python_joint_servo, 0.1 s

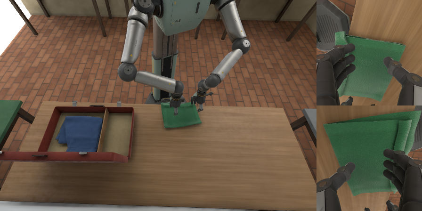R joints 57 38 -92 100 -69 -32 -14, 426 -169 92, 5 0 -100, -94 33 -5, 55, tips 0 -37 145, 23 35 147, 0 36 147, -23 35 147. L joints 59 9 -92 76 -75 -31 -35, 465 -4 92, 5 1 -100, 99 -16 5, 55, tips 0 37 145, 23 -35 147, 0 -35 147, -23 -35 146. Torso joints 934. Base. Camera 899 -513 1100, -47 21 -86, 40 92 1
right.servo_j([0.988, 0.668, -1.600, 1.753, -1.206, -0.556, -0.253])
right.gripper.move(0.055)
right.move_thumb(0.000, -0.037, 0.145)
right.move_index(0.023, 0.035, 0.147)
right.move_middle(0.000, 0.036, 0.147)
right.move_ring(-0.023, 0.035, 0.147)
left.servo_j([1.037, 0.157, -1.602, 1.335, -1.302, -0.532, -0.613])
left.gripper.move(0.055)
left.move_thumb(0.000, 0.037, 0.145)
left.move_index(0.023, -0.035, 0.147)
left.move_middle(0.000, -0.035, 0.147)
left.move_ring(-0.023, -0.035, 0.146)
torso.move(0.934)
base.move(0.000, 0.000, 0.000)

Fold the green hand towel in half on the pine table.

right.servo_j([0.972, 0.712, -1.589, 1.727, -1.217, -0.466, -0.266])
right.gripper.move(0.056)
right.move_thumb(0.000, -0.038, 0.145)
left.servo_j([1.067, 0.040, -1.663, 1.189, -1.303, -0.400, -0.626])
left.gripper.move(0.056)
left.move_thumb(0.000, 0.038, 0.145)
left.move_middle(0.000, -0.036, 0.147)
